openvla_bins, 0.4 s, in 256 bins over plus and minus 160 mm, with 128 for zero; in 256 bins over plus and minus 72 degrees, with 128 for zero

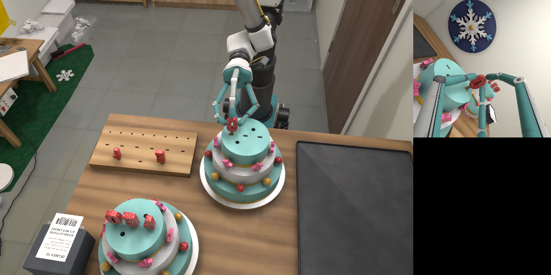R 63 -46 762, -15 80 -58, -90 -35 -25, 27, tips 0 -22 199, 14 8 198, -18 11 199. Base. Camera 1638, -4 -61 -79

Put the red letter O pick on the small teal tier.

129 130 131 128 128 128 16 128 128 128 128 128 128 128 128 128 128 128 128
